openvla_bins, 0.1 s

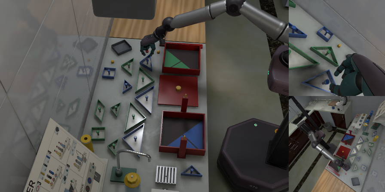R 18 -240 1888, 1 65 76, -100 -7 7, 10, tips 15 29 125, 15 64 125, 6 44 75, -10 40 66, -22 39 59. Base. Camera 1363, 0 -65 -76

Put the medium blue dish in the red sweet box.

128 128 128 128 128 128 27 128 128 128 128 128 128 128 128 128 128 128 128 128 128 128 128 128 128
